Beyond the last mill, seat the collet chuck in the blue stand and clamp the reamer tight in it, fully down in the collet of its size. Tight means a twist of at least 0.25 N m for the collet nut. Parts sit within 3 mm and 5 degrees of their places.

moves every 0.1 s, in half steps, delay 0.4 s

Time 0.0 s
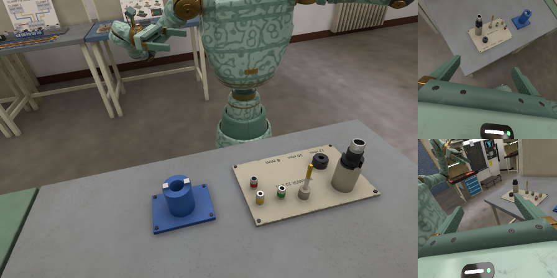C538 R471557451593507464463507407110e417589533 L597538431467573441412498547110e663546489

hold
B501501500
B505503500
B510505500
B514508500
B518510500
B522512500
B526514500
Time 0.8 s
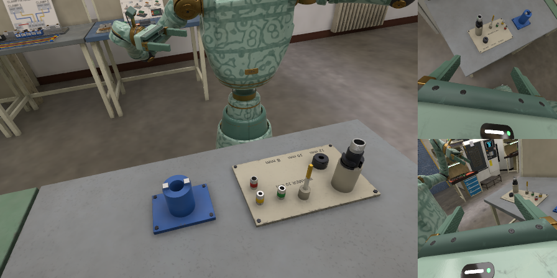C538 R472557450593507464463507407110e417589533 L598538430467573440412499547110e664546488

B529516500
L501500499 B532518500
B533518500
B534518500
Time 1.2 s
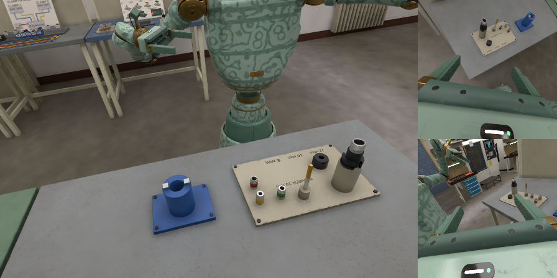C538 R477557442593507464463507407110e422589526 L603538422467573440412499547110e669546481

B533518500
B532518500
B530517500
R500498503 B529516500
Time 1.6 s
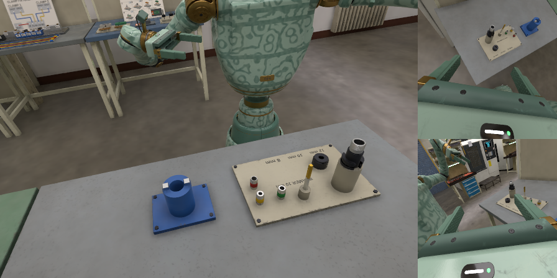C538 R486557429593507464463507407110e430589513 L612538409467573441412498547110e677546469

B526514500
B522512500
B518510500
L499498504 B513507500
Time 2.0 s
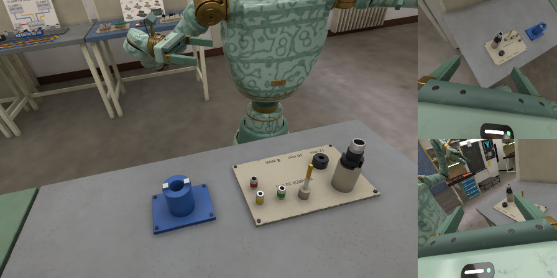C538 R494557417593507464463507407110e439589501 L620538397467573441412498547110e685546456

B508505500
hold
hold
hold
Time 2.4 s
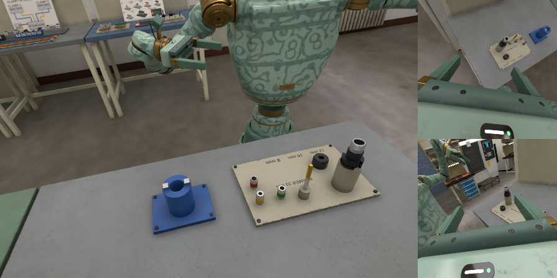C538 R500557409593507464463507407110e445589492 L626538389467573441412498547110e692546447

hold
hold
hold
hold
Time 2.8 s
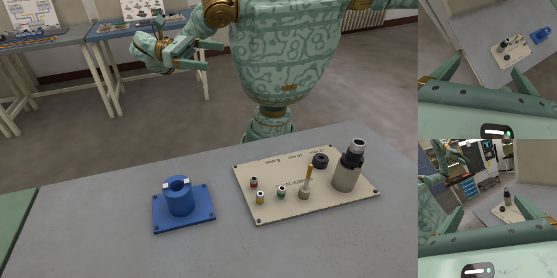C538 R500557408593507464463507407110e446589490 L627538388467573441412498547110e693546446

hold
R500498500
R501496496
R501492490501502499500e501506484
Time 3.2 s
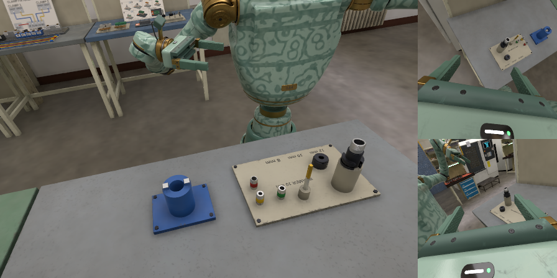C538 R500557408593507464463507407110e446589490 L627538388467573441412498547110e693546446

R499488483500504497500e504512479
R499484477500504497500e505514472
R501478473501504496500e503512462
R502472469501506493500e503514456
R503466465501508493500e504514449
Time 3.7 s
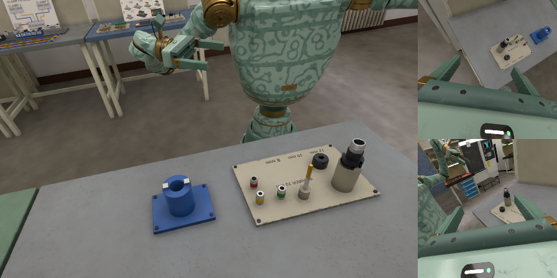C538 R501556407593507463463508407110e446589489 L627538388467573441412498547110e693546446

R503458462501508493500e505512442
R503450456500508492500e505508433
R504446455500508489500e508506428
R513448452504504487500e510504422
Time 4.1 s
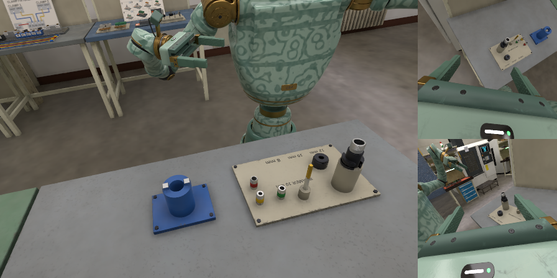C538 R501552401592504460460510409110e447592481 L627538388467573440412498547110e693546446

R530466445510498487500e517502415
R552488442512488490500e524502413
R575506444515480492500e533502413
R593514451516474498500e536496413
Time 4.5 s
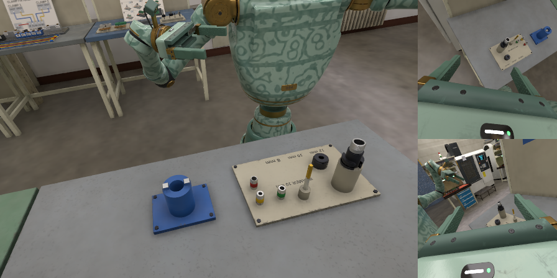C538 R501542392590499456456513411110e447594467 L627538388467573440412498547110e693546446

R608518459514472502500e538490413
R616520467514470508500e538482413
R622522475515470514500
R625526484513472521500
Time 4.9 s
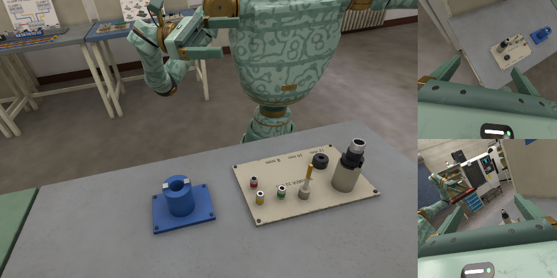C538 R511538380593496463465523409110e452594449 L627538388467573440412499547110e693546446

R626530492512474525500e540454420
R622538496509476531500e539446424
R612544501505478535500e537440428
R599550503503482538500e536436435
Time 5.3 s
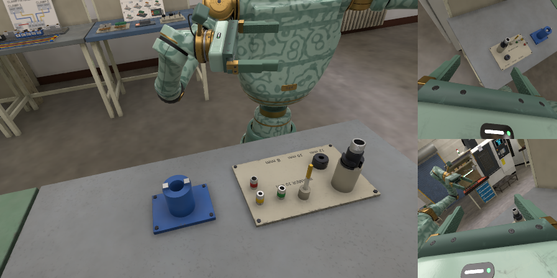C538 R535542373599503484483532407110e460590430 L627538388467573441412499547110e693546446

R584556502501486542500e534432441
R568560498499490545500e532426448
R551564493496494545500e530426457
R534562488493498545500e526426464
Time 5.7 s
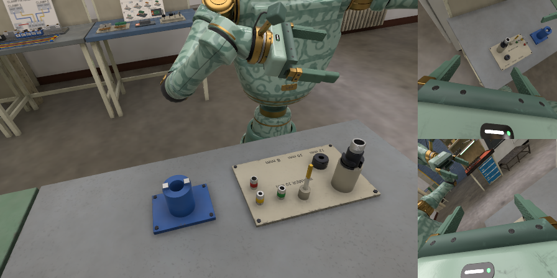C538 R560549371597525503493536407110e468579413 L627538388467573440412499547110e693546446

R518560481490500546500e525426468
R503554473489502544500e523428475
R492548468488504541500e521432481
R481540465488508539500e518438487
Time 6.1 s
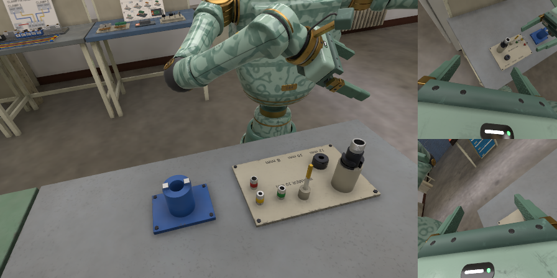C538 R575561370584553509490533406110e475564403 L627538388467573441412498547110e693546446

R473530464488508533500e514444491
R471522464488508530500e510448495
R469518466488508527500e513456495
R472510468491508521500e511464497
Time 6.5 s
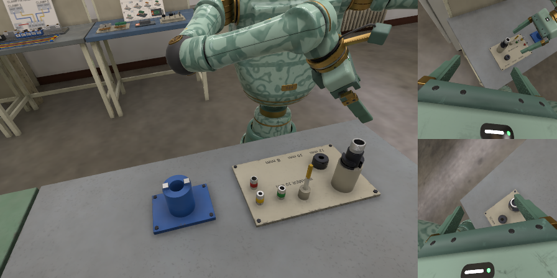C538 R577573365564577504480521404110e480550397 L627538388467573440412498547110e693546446

R477506475492506517500e506470500
R481504482493504513500e507478498
R488500489496502507500e503486500
R496498496497502503500
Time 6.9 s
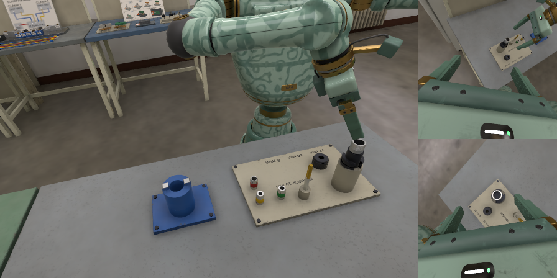C538 R571579357545589494471508404110e483539395 L627538388467573441412498547110e693546446

hold
R499500501
hold
R499500501500500500460
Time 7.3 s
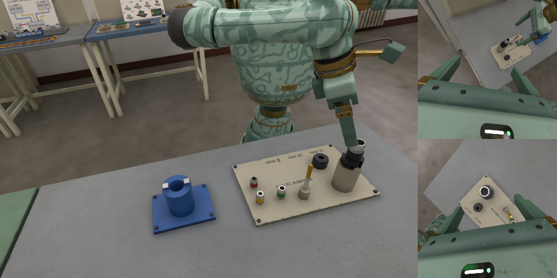C538 R567580353536592488468501405110e484534395 L627538388467573441412498547110e693546446

R506512503500500500460
R514532502501500501463
R524556501501498501500
R531572496
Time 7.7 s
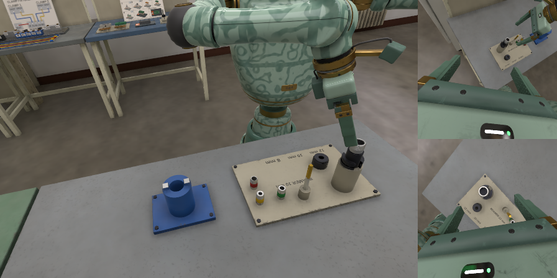C538 R567580352536593487467500406110e484534395 L627538388467573441412498547110e693546446

R530570498
R523556497
R514538497
R508522497
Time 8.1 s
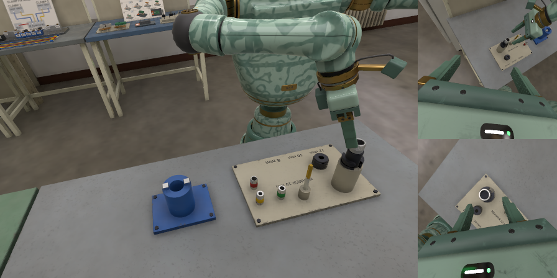C538 R571589352535593489468500405063e487537395 L627538388467573441412498547110e693546446

R503510500
hold
hold
R500498500500500500460
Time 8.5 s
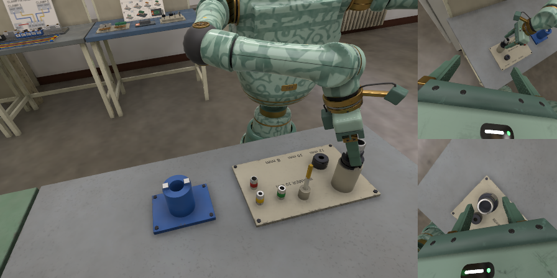C538 R575600352535593489468501405063e492544394 L627538388467573441412498547110e693546445

R500498500500500500460
R500500500500500500460
R500500500499500501490
R500500500500500500490
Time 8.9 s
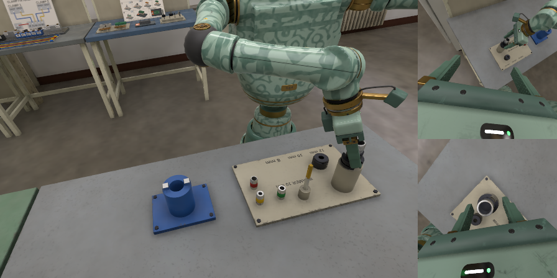C538 R575600352536593489468500405063e492545394 L627538388467573441412498547110e693546446

R500500500500500500490
hold
hold
hold
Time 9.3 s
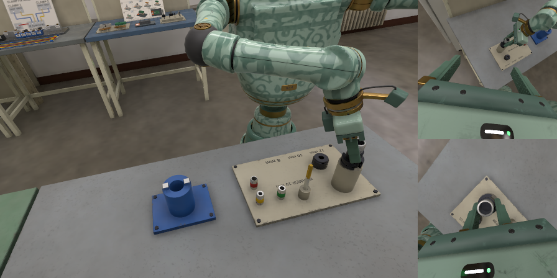C538 R575600351535593488468500405032e493545394 L627538388467573441412498547110e693546446

hold
R500472500
R500442500
R501412501
R500400503
R499400501
R492408500500502497500
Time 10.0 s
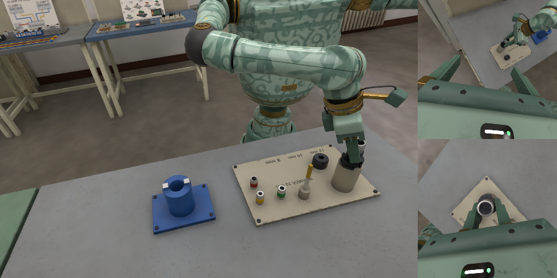C538 R575600351535593489468500405032e493544394 L627538388467573441412498547110e693546446

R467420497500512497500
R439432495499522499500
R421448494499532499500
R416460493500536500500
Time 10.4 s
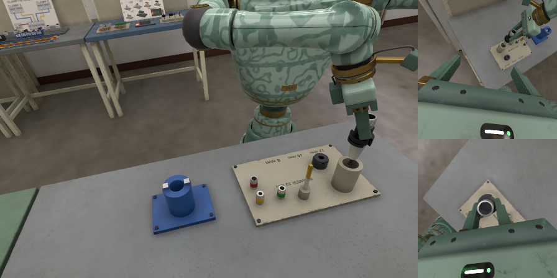C538 R575581351535593489468500405032e493534394 L627538388467573441412498547110e693546446

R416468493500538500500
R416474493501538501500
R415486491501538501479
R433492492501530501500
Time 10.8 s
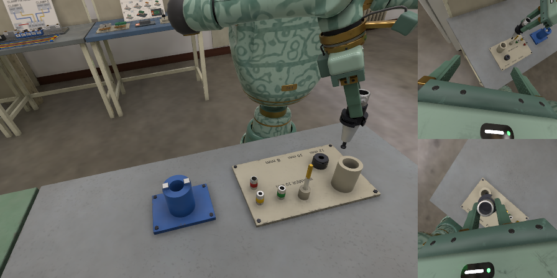C538 R564568350533593483455500411032e484527396 L627538388467573441412498547110e693546446

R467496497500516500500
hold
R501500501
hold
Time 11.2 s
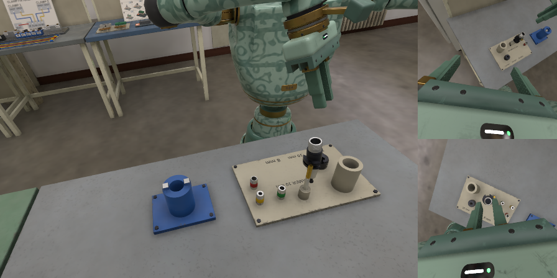C538 R547562348528593474432500427015e471524401 L627538388467573441412498547110e693546446

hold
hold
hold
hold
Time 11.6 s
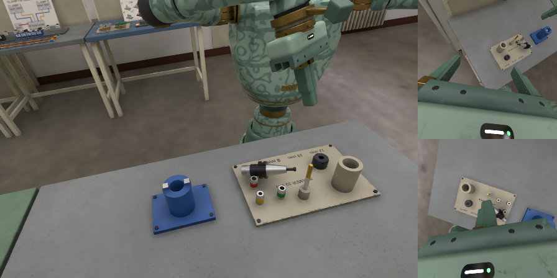C538 R543562348526593472427500432000e469524403 L627538388467573441412498547110e693546446

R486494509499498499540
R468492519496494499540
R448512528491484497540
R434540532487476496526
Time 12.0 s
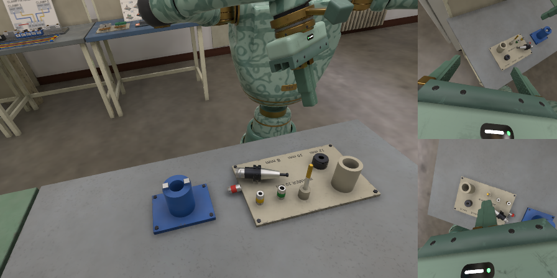C538 R543562348526593472427500432000e469524403 L627538388467573441412498547110e693546446

R429560532484470496500
R430566530483468495500
R436570530483466492500
R439572527484466491500
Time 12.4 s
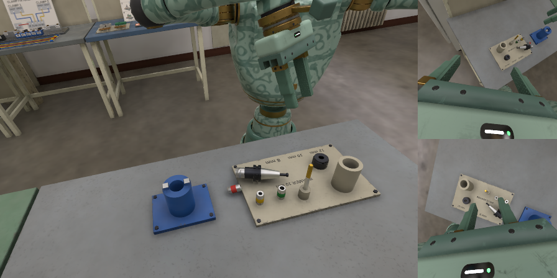C538 R537562351528591471431498428045e461525407 L627538388467573441412498547110e693546446

R441576527484468491500
R444580524484468491500
R450584524486468489500
R455586521486468489500
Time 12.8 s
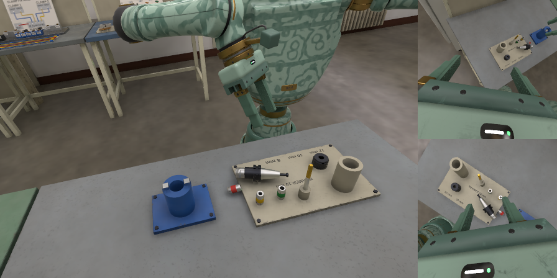C538 R523576357539586468449491414062e444536420 L627538388467573441412498547110e693546446

R468590517487470490500
R485590510490474490500
R507574501494482495500
R520550494
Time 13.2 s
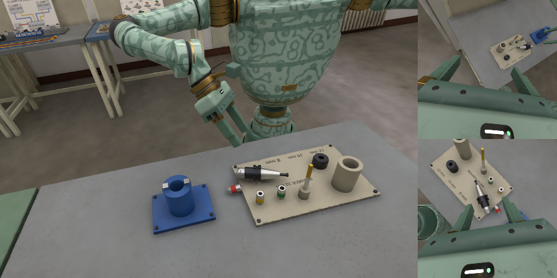C538 R512593362553579470470484406062e435544434 L627538388467573441412498547110e693546446

R517524494
hold
hold
hold
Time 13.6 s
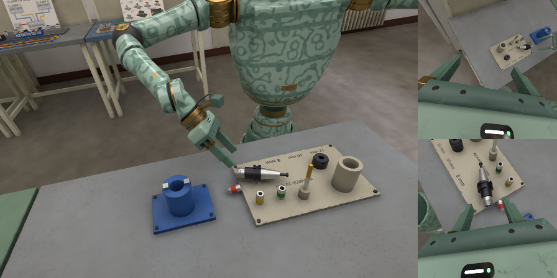C538 R509610364564573475486479403062e434550436 L627538388467573441412498547110e693546446

R513508498500500497485
R524518495500500494500e509506484
R531526493
R528528491
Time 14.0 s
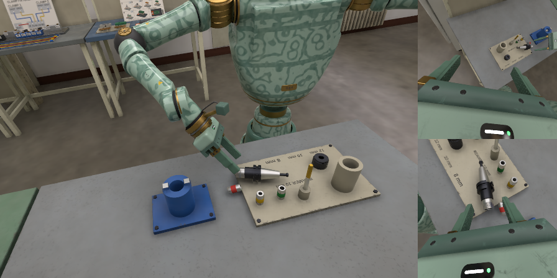C538 R511613364564573476487479403062e436552434 L627538388467573441412498547110e693546446

R524526492
R517518494
R513514495
R510512498
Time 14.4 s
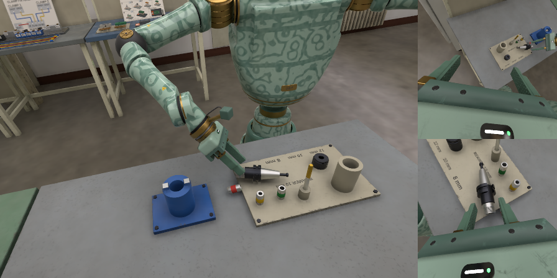C538 R515617363565572476487479403047e437553431 L627538388467573441412498547110e693546445

R507506498
hold
hold
R499500501499500501460
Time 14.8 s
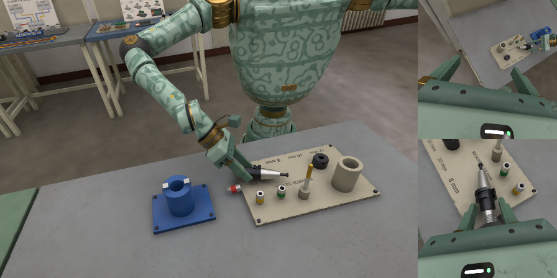C538 R519621361565572476487479403047e440556428 L627538388467573441412498547110e693546445

R499500501499500501460
R499500501500500500490
R499500501500500500490
R499500501500500500490
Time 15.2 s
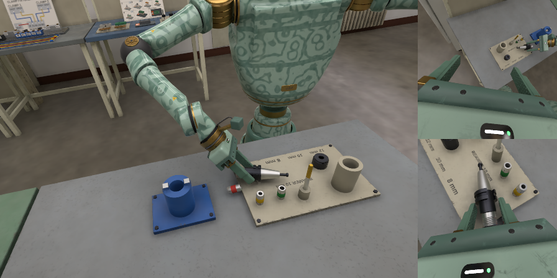C538 R520622361565572476487479403047e441557427 L627538388467573441412498547110e693546445

hold
hold
hold
hold
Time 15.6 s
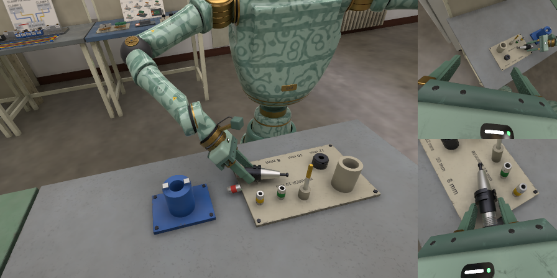C538 R520622361565572475487479403046e441556427 L627538388467573441412498547110e693546445

R500500500500500500510
R500500500500500500505
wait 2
R497498503
R492498503501500499500
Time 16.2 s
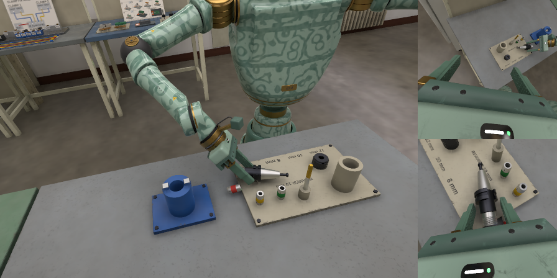C538 R520622361565572475486479403054e441557427 L627538388467573441412498547110e693546445

R490498502501500499460
R494498500501500499460
R499498501500500500490
R499498501500500500490
R499498501500500500490
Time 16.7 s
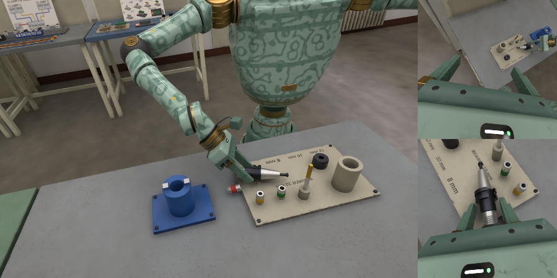C538 R519622361566571476486479403051e440557428 L627538388467573441412498547110e693546445

hold
hold
R500474500
R499450501
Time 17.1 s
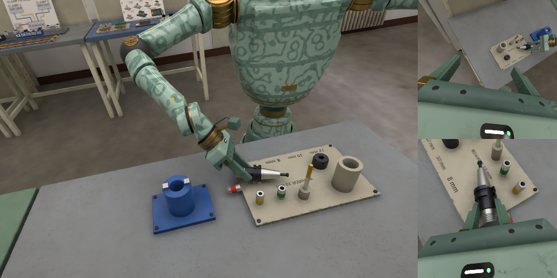C538 R518622361566571476486480403032e440557428 L627538388467573441412498547110e693546445

R496430499500494506500
R490430499502490513500
R486438498505486521500
R481452496505482527500
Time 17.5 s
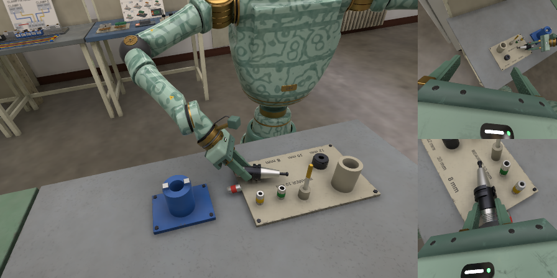C538 R518620361565572476487480403032e440556428 L627538387467573441412498547110e693546445

R477458495502482530500
R476460494502482530500
R473462494501482531500
R473462491501480531500
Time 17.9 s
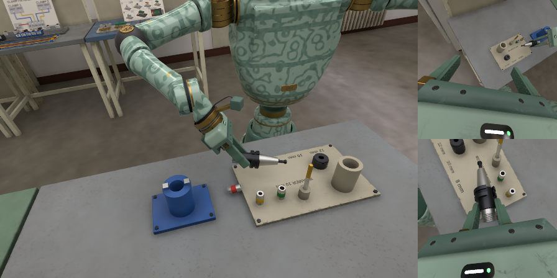C538 R515608361557581483497482402032e439549427 L627538388467573441412498547110e693546445

R471462490498480531500
R470462488498482531500
R469462490495482531500
R469462490495480531500
